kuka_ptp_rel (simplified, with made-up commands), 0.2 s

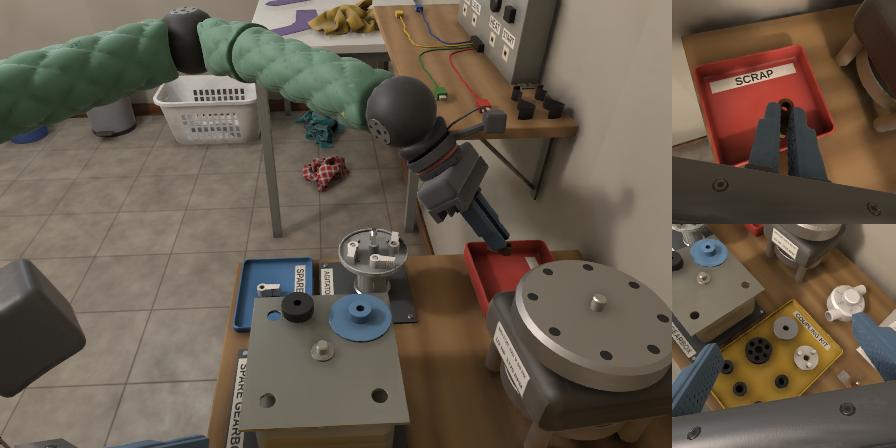R joints 53 30 -13 131 66 -106 173, 663 -169 254, 58 51 -64, 80 -49 34, 110. L joints 92 53 -89 103 -109 52 29, 911 229 87, 62 -32 -71, -46 -89 0, 8. Torso joints 464. Camera 701 -277 502, 0 79 -61, 100 -1 -2

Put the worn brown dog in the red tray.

R: PTP_REL {A1 0.02, A2 0.00, A3 0.01, A4 0.07, A5 0.02, A6 -0.03, A7 0.05}
L: PTP_REL {A1 -1.44, A2 -2.32, A3 0.21, A4 -4.92, A5 2.70, A6 -2.02, A7 -6.07}
L: GRIP(0.0)
